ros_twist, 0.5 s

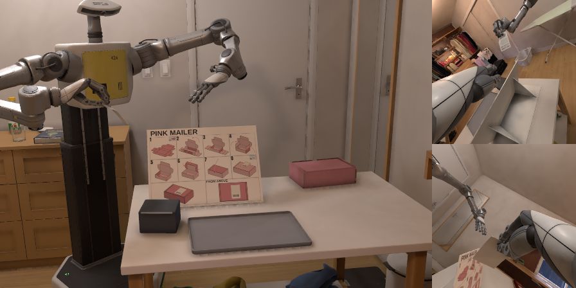R 528 -255 397, 28 77 -58, 20 54 82, 0, tips 17 44 134, 25 55 136, 6 57 135, -12 52 130. L 582 184 325, 3 -17 -98, -17 97 -18, 40, tips 30 -104 102, 29 -155 105, 5 -166 110, -19 -156 105. Base. Camera 1901 -1044 633, -70 67 -25, 70 72 -2

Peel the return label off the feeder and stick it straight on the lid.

right_twist: {linear: {x: 0.000, y: 0.002, z: 0.000}, angular: {x: 0.00, y: 0.00, z: 0.00}}
right_gripper: {position: 0.000}
right_thumb: {thumb_x: 0.000, thumb_y: 0.000, thumb_z: 0.002}
right_index: {index_x: 0.000, index_y: 0.000, index_z: 0.000}
right_middle: {middle_x: 0.000, middle_y: 0.000, middle_z: 0.000}
right_ring: {ring_x: 0.000, ring_y: 0.000, ring_z: 0.000}
left_twist: {linear: {x: 0.000, y: 0.002, z: 0.000}, angular: {x: 0.00, y: 0.00, z: 0.00}}
left_gripper: {position: 0.040}
left_thumb: {thumb_x: 0.000, thumb_y: 0.000, thumb_z: 0.000}
left_index: {index_x: 0.000, index_y: 0.000, index_z: 0.000}
left_middle: {middle_x: 0.000, middle_y: 0.000, middle_z: 0.000}
left_ring: {ring_x: 0.000, ring_y: 0.000, ring_z: 0.000}
cmd_vel: {linear: {x: 0.033, y: 0.262}, angular: {z: -0.404}}
